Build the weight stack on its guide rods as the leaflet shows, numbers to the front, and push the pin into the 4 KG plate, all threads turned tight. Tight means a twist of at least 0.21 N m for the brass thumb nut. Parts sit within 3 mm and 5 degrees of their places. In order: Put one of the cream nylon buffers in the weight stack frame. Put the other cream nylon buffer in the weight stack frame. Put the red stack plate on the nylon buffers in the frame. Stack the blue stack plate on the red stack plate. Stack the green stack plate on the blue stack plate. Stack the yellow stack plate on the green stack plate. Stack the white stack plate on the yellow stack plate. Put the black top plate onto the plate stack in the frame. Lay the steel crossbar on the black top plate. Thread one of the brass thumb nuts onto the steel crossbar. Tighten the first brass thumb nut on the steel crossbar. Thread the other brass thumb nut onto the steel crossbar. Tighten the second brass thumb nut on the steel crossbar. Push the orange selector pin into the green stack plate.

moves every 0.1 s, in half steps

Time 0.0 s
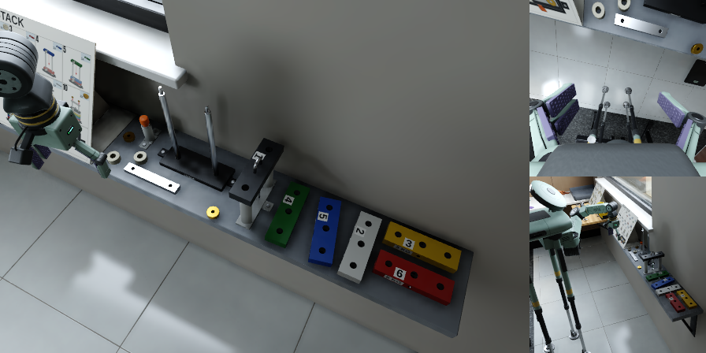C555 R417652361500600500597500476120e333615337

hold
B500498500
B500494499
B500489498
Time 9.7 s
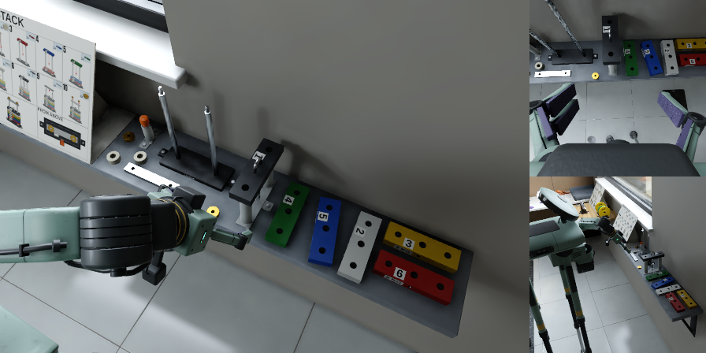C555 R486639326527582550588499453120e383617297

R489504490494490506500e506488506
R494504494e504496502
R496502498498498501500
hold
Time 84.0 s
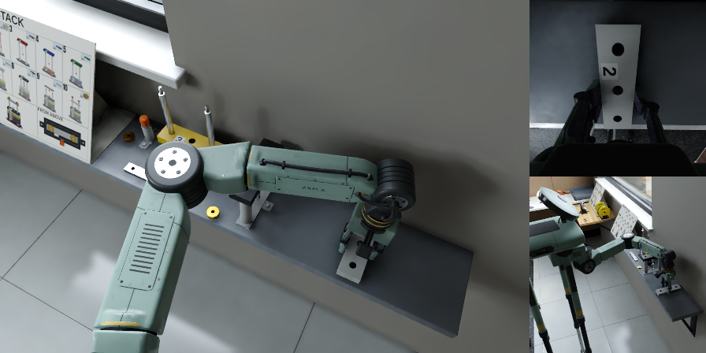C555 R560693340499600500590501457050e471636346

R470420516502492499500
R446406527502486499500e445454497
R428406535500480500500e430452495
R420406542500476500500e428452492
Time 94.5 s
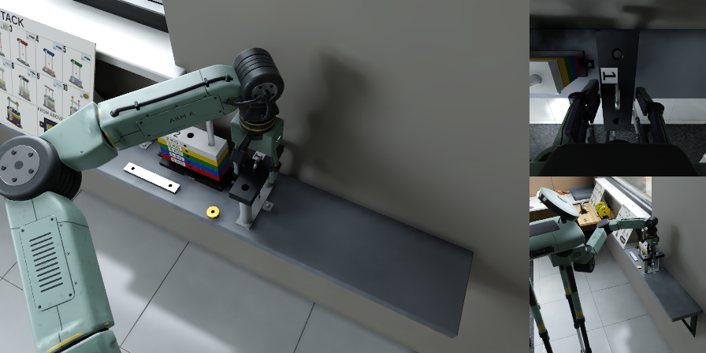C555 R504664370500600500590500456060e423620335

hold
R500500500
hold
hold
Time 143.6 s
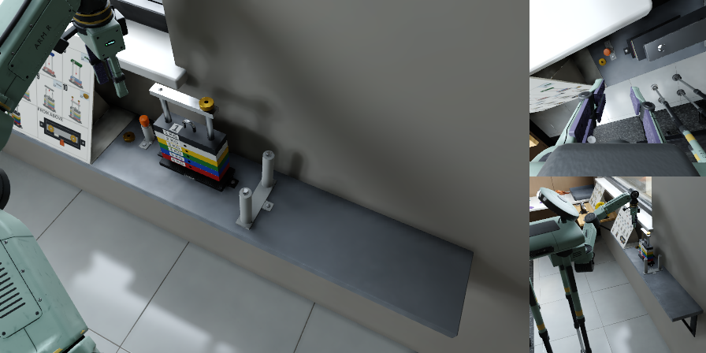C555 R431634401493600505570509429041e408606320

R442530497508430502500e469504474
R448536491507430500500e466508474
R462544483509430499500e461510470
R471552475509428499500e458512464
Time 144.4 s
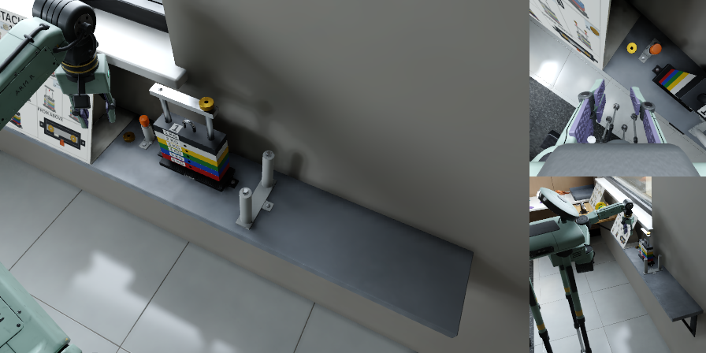C555 R419655397486599508596511525041e395611309

R504568530512430497500
R507570540512430497500
R509568550513430499500e523526540
R513568557513432499500e532526546
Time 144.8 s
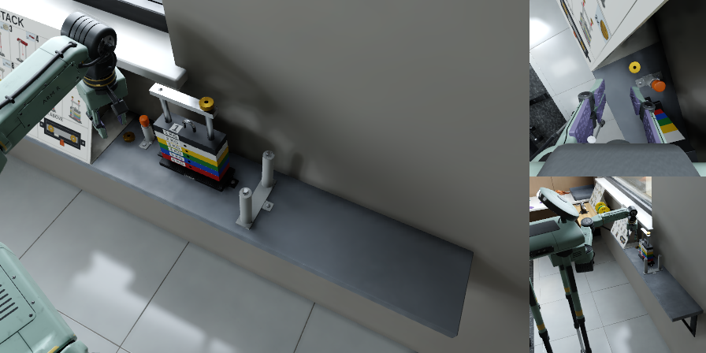C555 R420670406483598508571506570041e397617315

R513560557512442500500e536528546
R511548549511454498500e532524539
R509534539509466499500e526518529
R505520525504480500500e518512519
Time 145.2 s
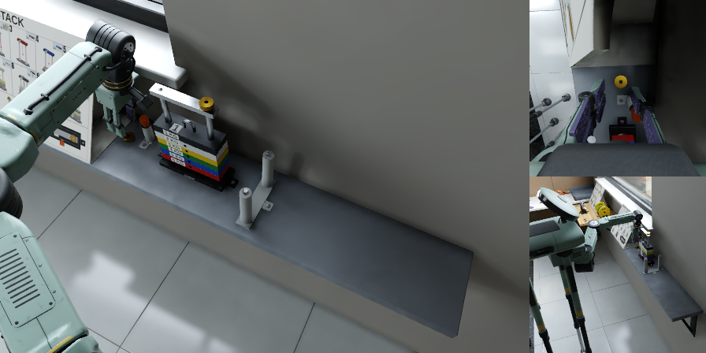C555 R423679415481598509547501589041e404622324

R504510514503490501500e510506508
Re501504502
hold
hold
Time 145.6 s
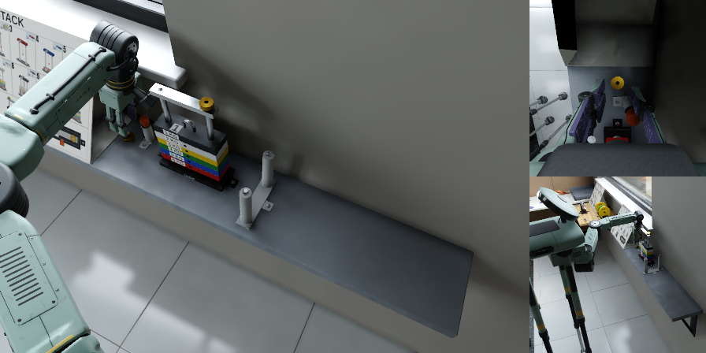C555 R423680417481598509544501590041e406623326

hold
R497520499
R494538501502500499500
R492548502
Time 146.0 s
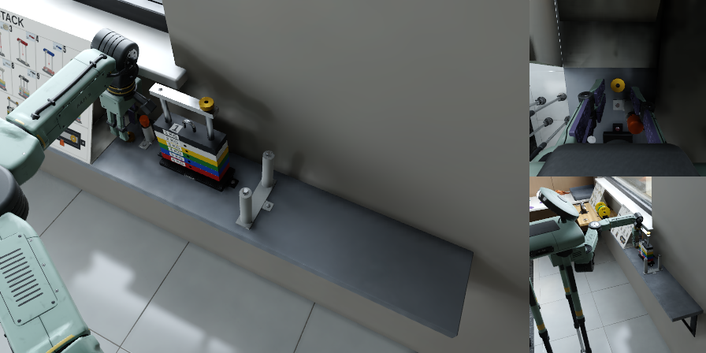C555 R422685417481598509544500590041e405625325

R492546502
R493540504
R493534504e499514503
R497520502e501502502
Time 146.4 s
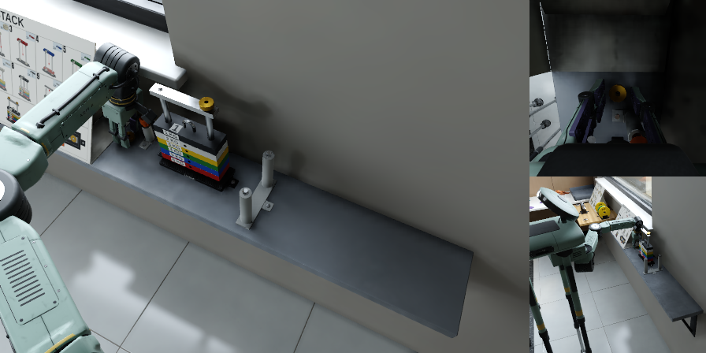C555 R421693417481598509544500590041e404629326

hold
hold
hold
R500498500500500500476
hold
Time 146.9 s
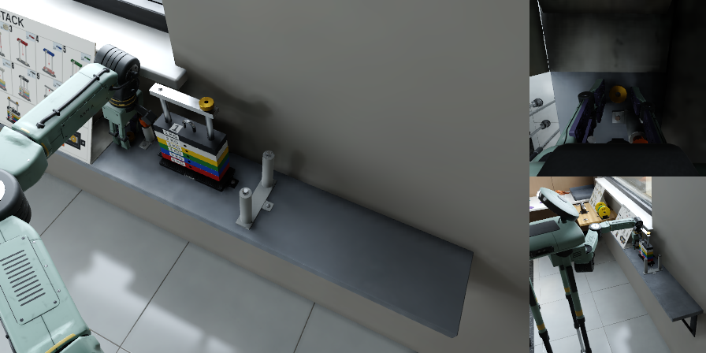C555 R421693417481598510544500590041e404629326

R500500500
hold
hold
hold
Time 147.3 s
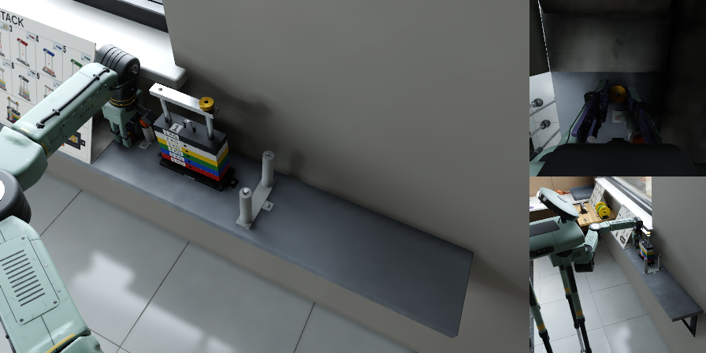C555 R421693417481598510544500590029e404629326

hold
hold
R499474498
R499448491500502500500
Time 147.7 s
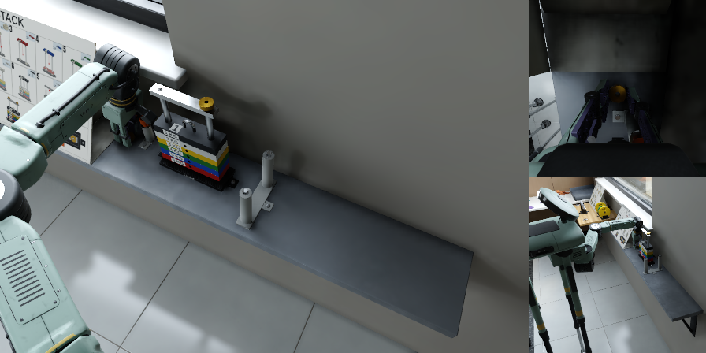C555 R421692417481598509544500590028e404628326

R502428468499508498500
R505422446499512498500e467452457
R510414434499518498500e466442446
R517408430497526499500
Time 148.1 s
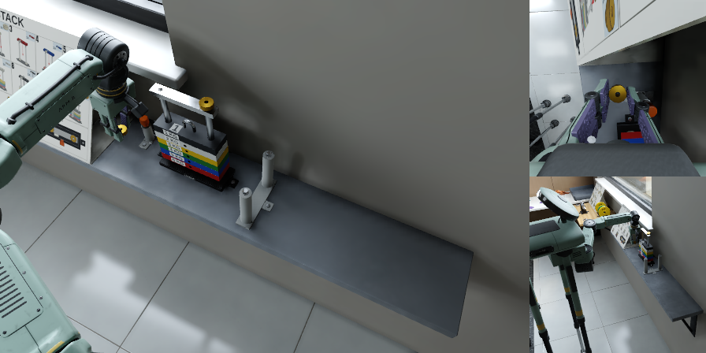C555 R422676408483598512551499586028e398619317

R524402435497536499500
R533400446497542499500
R543398458497548499500e495476480
R551396468497554499500e503484494
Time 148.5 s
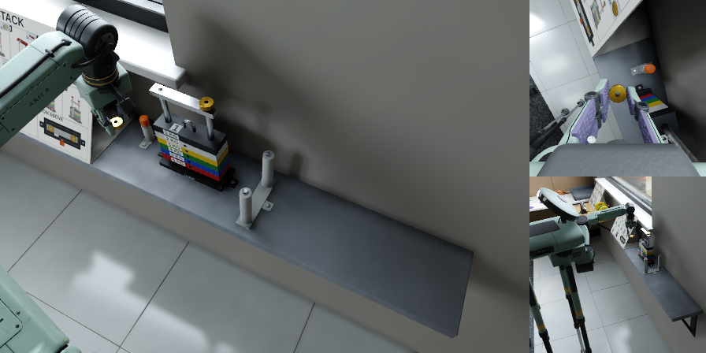C555 R428655396487598515574500567028e394611308

R556396476497560499500e513480502
R562398487499564498500e522476510
R567410500500566500500e533476520
R571428509500566500500e541478529
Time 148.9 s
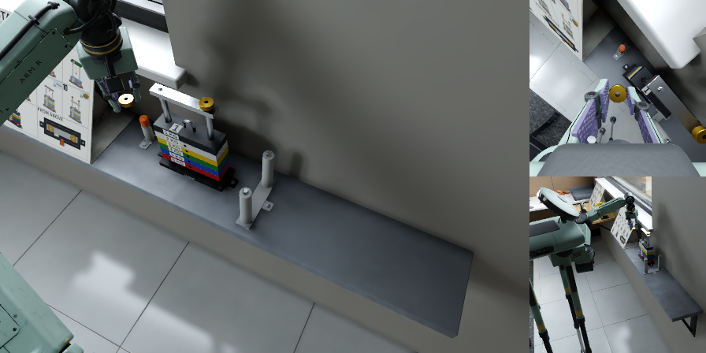C555 R441634393495598519596499528028e398606310

R567454523503558501500
R561480533503548501500
R543504533502532499500
R527512526502520499500
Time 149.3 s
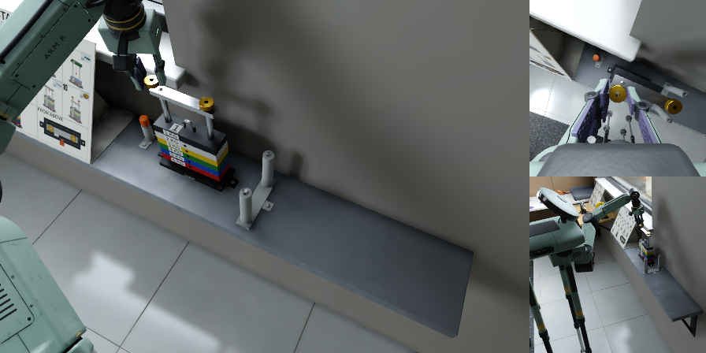C555 R453628399502598520600500493028e406606318

R510508513
R505502504
hold
R500500500
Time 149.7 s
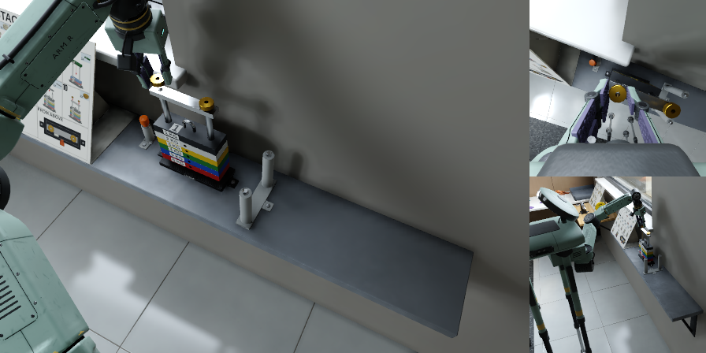C555 R455629401503598521599500489028e407607319

hold
R499504498
R499510498
R500514500
R500514500500504500500
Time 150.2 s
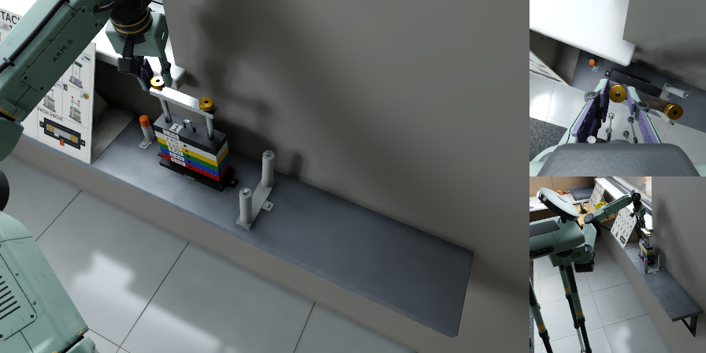C555 R454631400503598521599500489028e406608319

R500508500500526500500
R498504501500548500500e492514502
R498504501500558500500
R498504501500560500500
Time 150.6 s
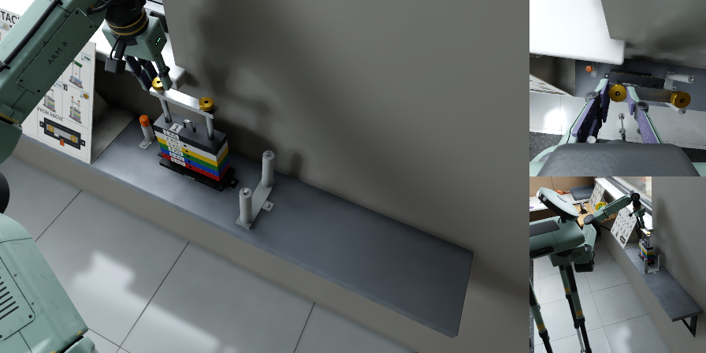C555 R454632400508598520593500462027e405611320

R498502501500562500500
R501502502500564500500e504516511
R501502502500564500500
R501502502500562500500
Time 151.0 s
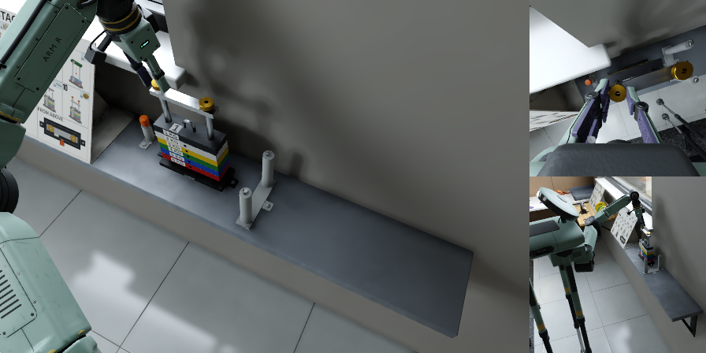C555 R454632401516598514566500425027e406614322

R500502500500560500500e513508513
R500502500500562500500
R500502500500562500500
R500502500500562500500e519494512
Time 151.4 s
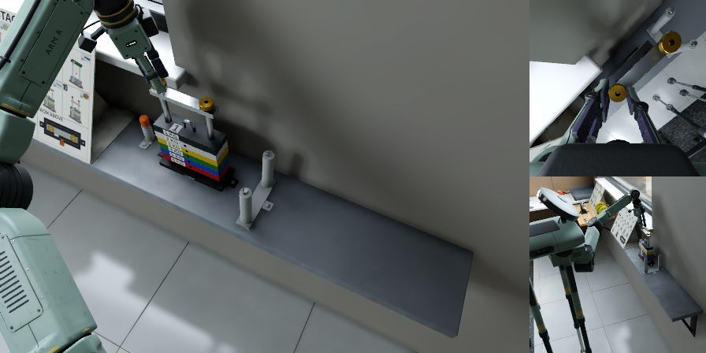C555 R454632401521598506528500404027e409616326

R500502500500562500500e520482507
R500502500500560500500
R502498499500538500500
R502494499500514500500
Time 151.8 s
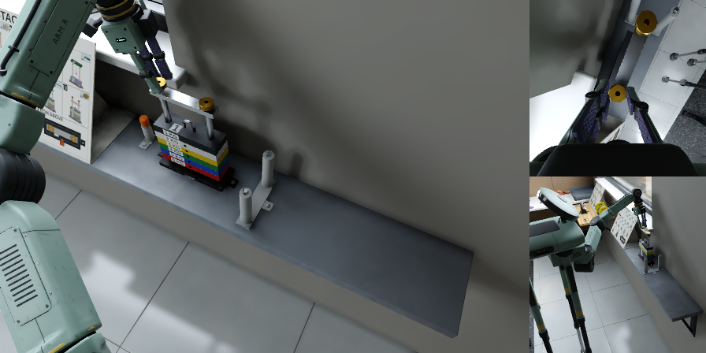C555 R454632401521598497490500400027e413614328

R502492499
hold
hold
R500498500
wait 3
R500500500
hold
hold
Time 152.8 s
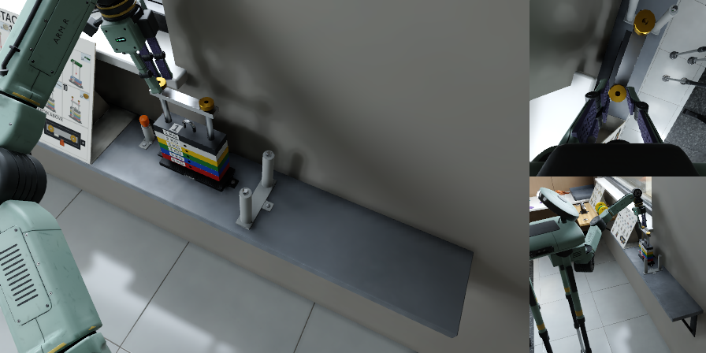C555 R454632401521598497489500401027e413614328

hold
R500500500500500500512
hold
hold
hold
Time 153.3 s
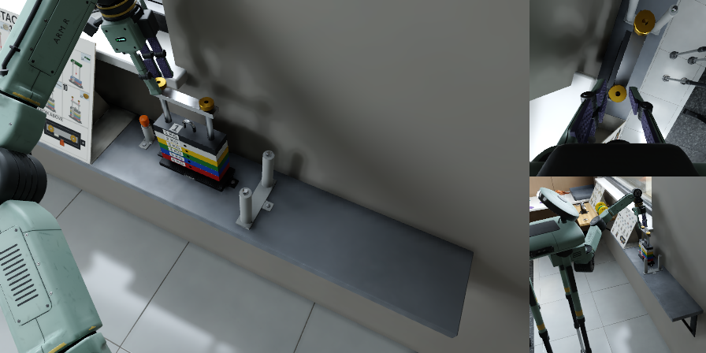C555 R454632401521598497489500401039e413614328

R500500500499500503500
R500500500501500513500
R502502499504500523500
R502504499506500529500
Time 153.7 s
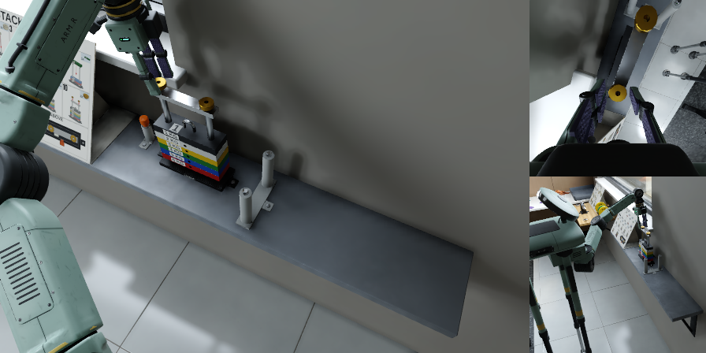C555 R454632401513599498489500401039e415613328

R500506500503490528497
R500504500500448516500e511482498
R500502500499406505500
R497500499500384500500e499488494
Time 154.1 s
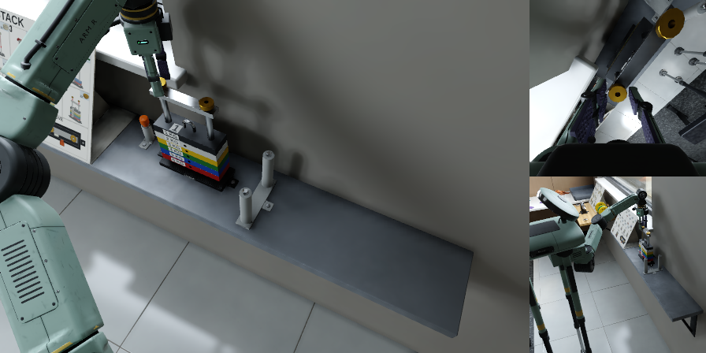C555 R454633401500600500525500403036e417610328

R501500502500384500500
R500500500500384500500e500484493
R502500499500386500500
R500498500500382500500e501484490
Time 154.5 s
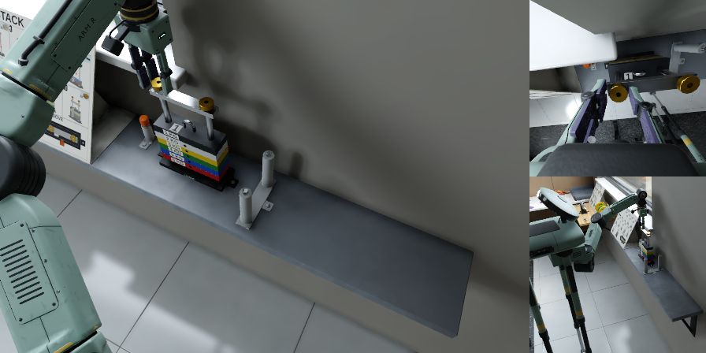C555 R454633401500600500589500454036e417607326

R500500500500382500500
R498500501500382500500e501484490
R500500500502382499500
R500498500502384499500
